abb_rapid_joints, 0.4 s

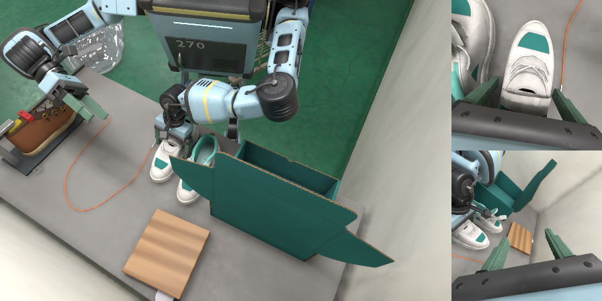R joints 57 61 -12 123 -79 59 -76, 477 -221 1151, 46 80 -38, 62 2 79, 69. L joints 112 0 -111 105 68 -68 89, 388 -82 868, 25 -11 -96, -38 -92 0, 104. Torso joints 447. Base. Camera 878 130 1747, -50 -3 -87, -11 99 3
T_ROB_R: MoveAbsJ [56.9,60.5,-12.3,122.6,-79.1,59.2,-75.6], vmax, fine, tool0;
T_ROB_R: g_MoveTo 69.5;
T_ROB_L: MoveAbsJ [112.5,0.2,-110.9,105.0,68.1,-68.4,89.3], vmax, fine, tool0;
T_ROB_L: g_MoveTo 104.1;
Set_torso [447.3];
Set_base [0.0,0.0,0.0];

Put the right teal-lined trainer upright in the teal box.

T_ROB_L: MoveAbsJ [112.5,0.3,-110.8,105.2,68.1,-68.4,89.3], vmax, fine, tool0;
T_ROB_L: g_MoveTo 68.0;
Set_base [-0.1,0.0,0.0];
